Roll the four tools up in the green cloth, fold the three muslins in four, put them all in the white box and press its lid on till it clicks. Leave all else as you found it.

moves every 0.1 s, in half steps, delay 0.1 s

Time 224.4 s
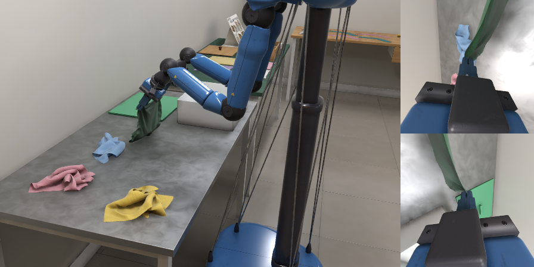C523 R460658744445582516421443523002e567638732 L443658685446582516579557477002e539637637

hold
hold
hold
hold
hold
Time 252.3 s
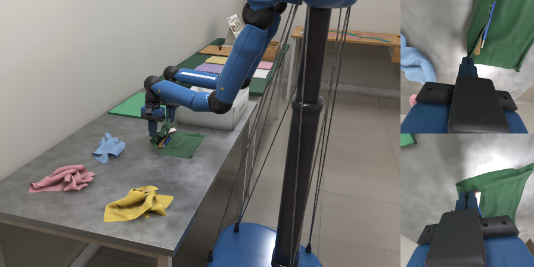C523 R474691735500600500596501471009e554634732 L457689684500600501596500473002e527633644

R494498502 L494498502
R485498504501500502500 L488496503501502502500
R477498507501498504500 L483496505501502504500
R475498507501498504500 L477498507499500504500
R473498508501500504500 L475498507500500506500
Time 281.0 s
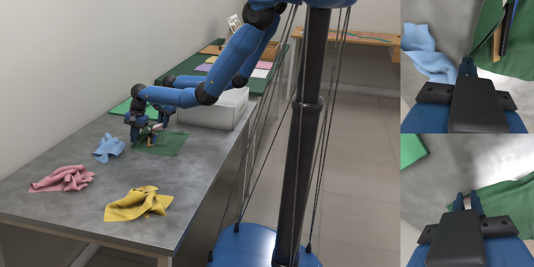C523 R463701742485598508587517454020e551633733 L436698687487599504595514472002e514627649

R504498505 L499498498
R504498507 L499498496
R504498507 L499500496
R505496509 L499500496
R507496508 L496500495
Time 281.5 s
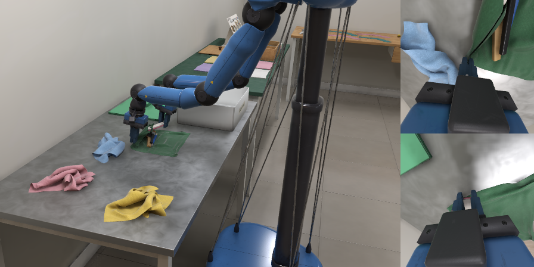C523 R464700743485598508587517454020e552633734 L436698686487599504595514472002e514627648

R507496508
R507496508 L499498496
R505496511 L498498494
R505498511 L498500494
R505496511 L499500496
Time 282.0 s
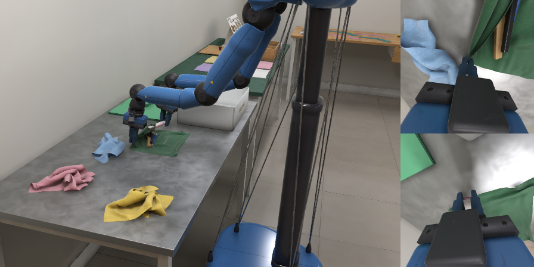C523 R465699746485598508587517454020e554634734 L435698685487599505595514472002e513627648

R507496508 L497500497
R507496508 L496500495
R505498511 L498500494
R505498511 L498500494
R507496508
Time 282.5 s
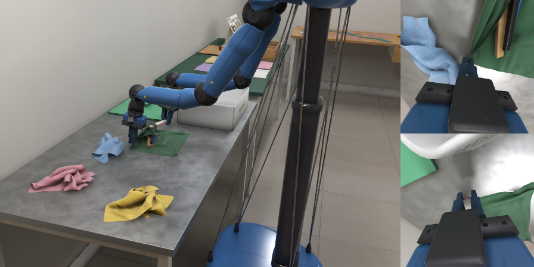C523 R467699749485598508587517454020e555634735 L434698684487599504595514472002e513627648

R507496508 L497498497
R505496509 L496498495
R505496509 L498500494
R504498507 L499500496
R504498505
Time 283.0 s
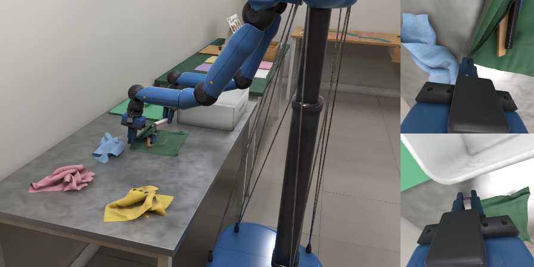C523 R468698751485598508587517454020e556635735 L434698683487599504595514472002e513627647

R504498505 L499498498
hold
R501498502 L499500498
hold
hold
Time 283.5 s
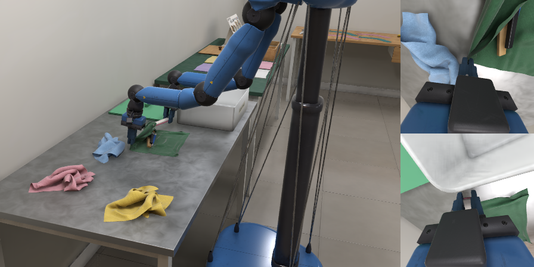C523 R469698752485598508587517454020e557635736 L433698683487599504595514472002e513627647

hold
hold
hold
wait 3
R501498502 L499500496
R501498504 L497500490
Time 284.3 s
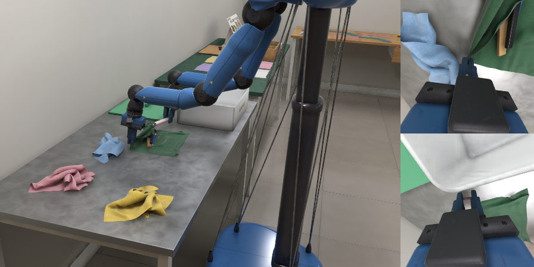C523 R469698752485598508587517454020e557635736 L433698683487599504595514472002e513627647

R503498503 L495500489
R503496503 L495498489
R503496503 L495498491
R503496503 L498500492
R504494501 L498500494
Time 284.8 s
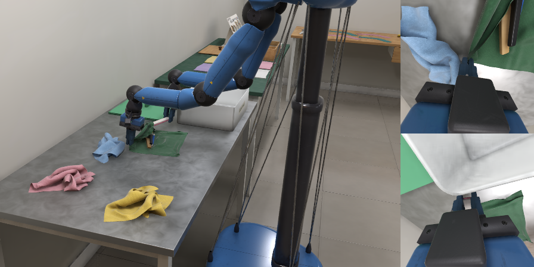C523 R469697753485598508587517454020e557635736 L432698680487599504595514472002e512627646

R506494498500498500500 L498500494
R508492498500496500500
R509492495500496500500 L499498498
R509494495500496500500
R509494495500496500500
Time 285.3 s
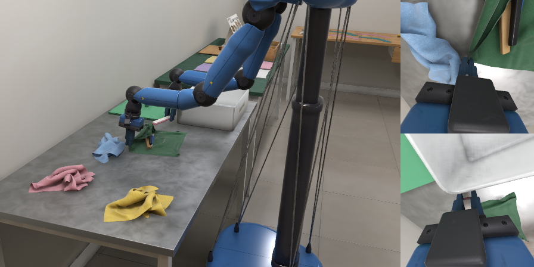C523 R471695753485598508588517456020e559636736 L432698679487599504595514472002e512627646

R510494497500494500500 L499500498
R510494497500494500500
R510494497500496500500
R509494495500496500500
R509494495500494500500
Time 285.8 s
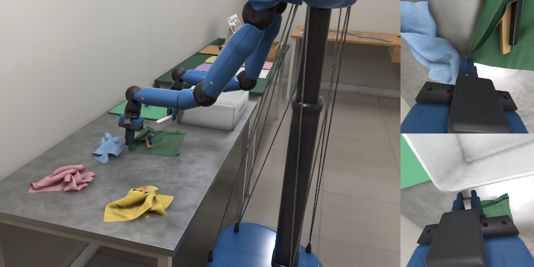C523 R474694752484598507590517460020e562636735 L432698679487599504595514472002e512627646

R508494498
R504496499500498500500
hold
hold
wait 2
R501498498499498498500
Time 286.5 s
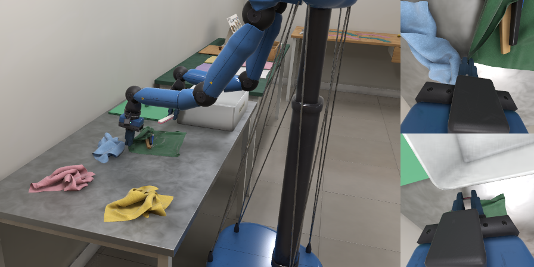C523 R475693751484598507591518463020e563637735 L432698679487599504595514472002e512627646

R508500483500494494500
R511500468503490489500
R516500456506486484500
R518500447507482481500
R521500442505482482500
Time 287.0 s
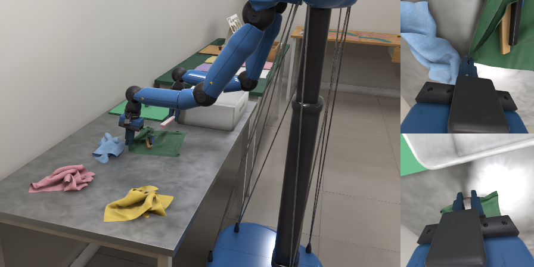C523 R477693745491599508595511470020e562636733 L432698679487599504595514472002e512627646

R521500442504484484500
R520502448503486489500
R518506453500490494500
R518516455499492498500
R519524457500494500500
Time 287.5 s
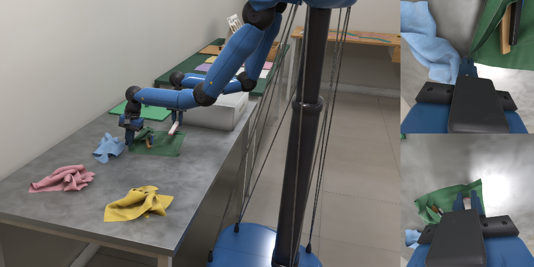C523 R482693731502599512599500483020e561636730 L432698679487599504595514472002e512627646

R516528462498496501500
R512528469498496501500
R510524483
R504518491
R503514495
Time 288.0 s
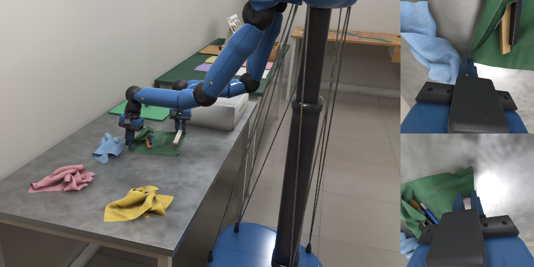C523 R487701721502599512599500488020e564637728 L432698679487599504595514472002e512627646

R501512496
R501510498
R501508498
hold
hold
